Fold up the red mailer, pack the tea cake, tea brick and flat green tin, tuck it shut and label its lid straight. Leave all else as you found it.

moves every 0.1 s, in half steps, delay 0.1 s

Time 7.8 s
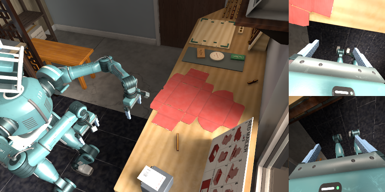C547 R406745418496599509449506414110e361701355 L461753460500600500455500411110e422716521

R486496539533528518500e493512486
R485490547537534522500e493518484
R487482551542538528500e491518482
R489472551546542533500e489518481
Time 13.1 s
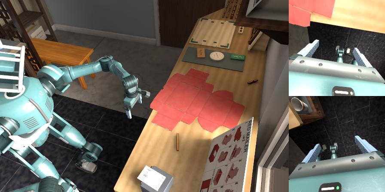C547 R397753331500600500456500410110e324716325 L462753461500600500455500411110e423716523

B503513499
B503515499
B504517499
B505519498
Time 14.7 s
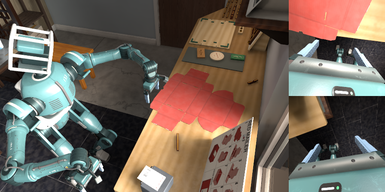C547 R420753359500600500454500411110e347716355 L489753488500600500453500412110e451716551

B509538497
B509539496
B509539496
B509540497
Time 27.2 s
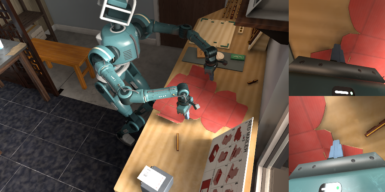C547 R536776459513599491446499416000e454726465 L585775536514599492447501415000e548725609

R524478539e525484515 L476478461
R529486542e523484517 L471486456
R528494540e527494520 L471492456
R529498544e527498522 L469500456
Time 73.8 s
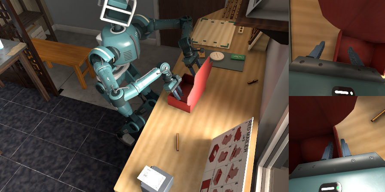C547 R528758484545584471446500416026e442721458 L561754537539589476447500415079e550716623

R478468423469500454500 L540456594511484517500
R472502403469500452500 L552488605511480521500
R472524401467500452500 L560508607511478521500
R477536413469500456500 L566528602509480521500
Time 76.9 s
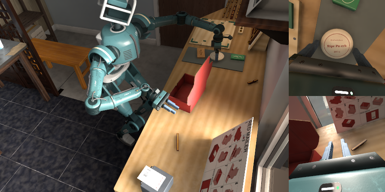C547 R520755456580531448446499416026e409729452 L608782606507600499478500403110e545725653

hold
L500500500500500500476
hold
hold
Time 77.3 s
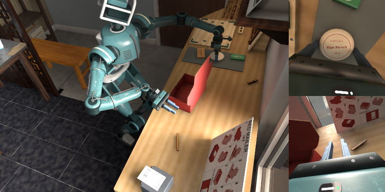C547 R520755456580531448446499416026e409729452 L608783606507600499478500403106e545726653

hold
hold
hold
L489466483500502500500
L474432463500504500500
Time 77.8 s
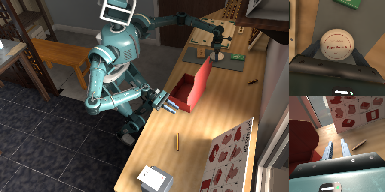C547 R520755456580531448446499416026e409729452 L608783606507600499478500403101e545726653

L454420439500508500500
L439432421500512500500e507472486
L433444408500512500500
L428448404500512500500
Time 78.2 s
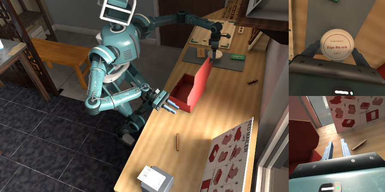C547 R520755456580531448446499416026e409729452 L599769595507600498473500404101e546721651

L426458402500512502500
L424462402500512502500
L424468402500512502500
L422472398498512500500e512486431
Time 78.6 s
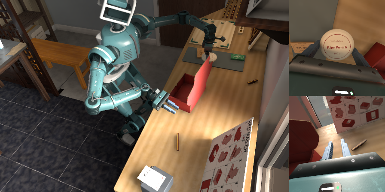C547 R520755456580531448446499416026e409729452 L584760574507600498464501407101e548718642

L424480396498510500500e508486425
L424486394500510500500e503490416
L426494394500510500500e499496410
L426502394500510500500e493496408
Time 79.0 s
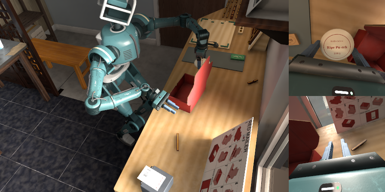C547 R520755456580531448446499416026e409729452 L568755552507600497457500410101e550716626

L430508394500510500500
L432518394500510500500
L434536398498510500500
L438556405498508500500
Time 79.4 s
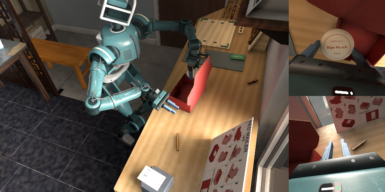C547 R520755456580531448446499416026e409729452 L553757530506600497451501413101e547716605

L451578423498506500500
L465596444498506500500e475540451
L480594469
L493576486
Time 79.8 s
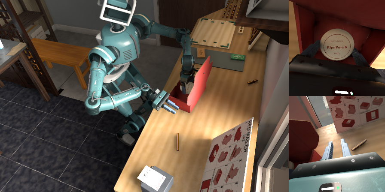C547 R520755456580531448446499416026e409729452 L543772513506600497446500416101e541723590

L500550496
L500526500
L500512502
L500508502500500500510
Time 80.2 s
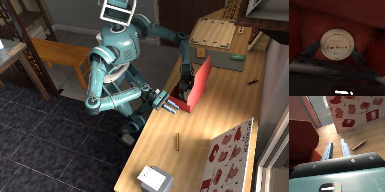C547 R520755456580531448446499416026e409729452 L542784511506600496446500416101e540729588

L502506500
hold
L500500500
hold
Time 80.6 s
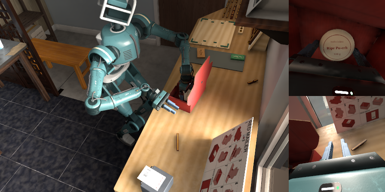C547 R520755456580531448446499416026e409729452 L542785511506600496446500416110e540729588

hold
L502460504500502500500
L505420512500504500500
L510396529500508500500
L515400549500512500500e527446545
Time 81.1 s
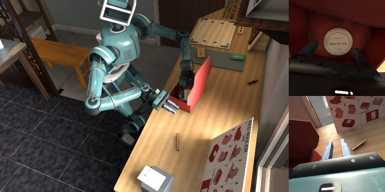C547 R520755456580531448446499416026e409729452 L542774513506600496444500417110e541726590

L524412573500520500500
L532432594502526500474
L536454608502530500500
L539472614500532502500
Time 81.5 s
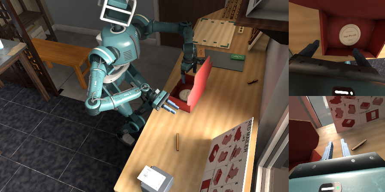C547 R520755456580531448446499416026e409730452 L548757529506600495432500427103e547717603

L539482616502532502500
L541486620502534502500
L543494616502534500500e499500614
L545500616500534500500e489498613
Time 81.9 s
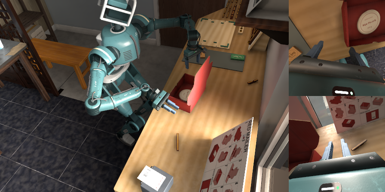C547 R520755456580531448446499416026e409730452 L556753554504600494417500445084e550717627

R500500500 L547506617500536500500
L545512616502536502500
L545518616502536502500
L543522614500534500500
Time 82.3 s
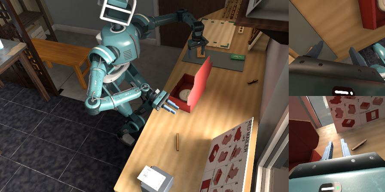C547 R520755456580531448446499416026e409729452 L565755578503600493405500468084e546718650

L543530612500534500500
L543534612500534500500
L542538610502534500500
L538540604502532500500
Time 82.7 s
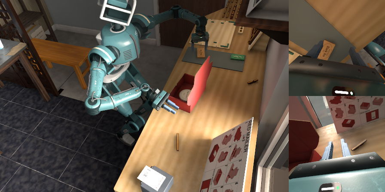C547 R520755456580531448446499416026e409729452 L574761602501600492400500492084e537720668

L533540592500528500500
L526536571500522498500
L516522539500514498500
L505508514
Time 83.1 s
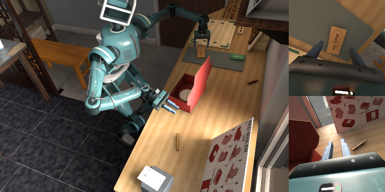C547 R520755456580531448446499416026e409729452 L580769619500600493401501511084e530720677

hold
hold
L502530496
L503560490
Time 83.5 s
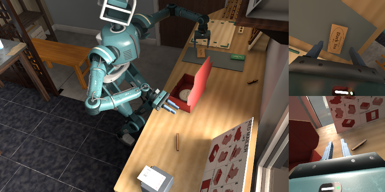C547 R520755456580531448446499416026e409729452 L580770620500600493401501512084e529720678

L504568492e508508492
L502556496e504502496
L502530500
L500512500500502500500
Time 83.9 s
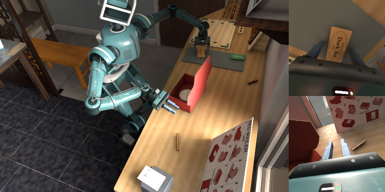C547 R520755456580531448446499416026e409729452 L581783618500600493401501512084e530721677

hold
L498500500500500500460
L500500500500500500460
L500500500500500500460
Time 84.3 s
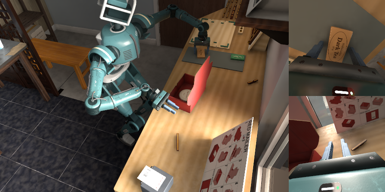C547 R520755456580531448446499416026e409729452 L581783618500600493401501512079e530722677

L500500500500500500468
hold
hold
hold
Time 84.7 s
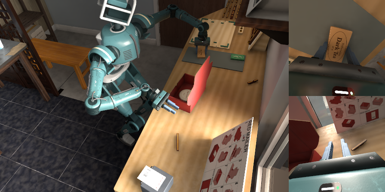C547 R520755456580531448446499416026e409729452 L581783618500600493401501512057e530722677

hold
L491466479500494500500
L479434453500486500500
L466422424500478500500
L456430406500472500500
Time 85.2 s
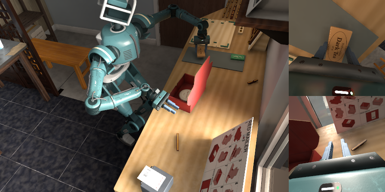C547 R520755456580531448446499416026e409729452 L578775612500600493400501506057e531721676

L452440393500468500500
L449446389500464500500
L447452389500460502500e546488421
L447454387500456500500
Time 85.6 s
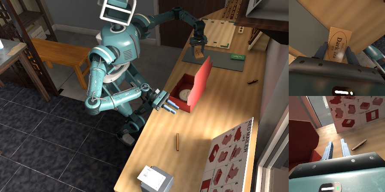C547 R520755456580531448446499416026e409729452 L568762590502600493402501481057e539720665

L451460387500452500500
L453464383500448500500
L455472380500452500500
L457474376498456500500
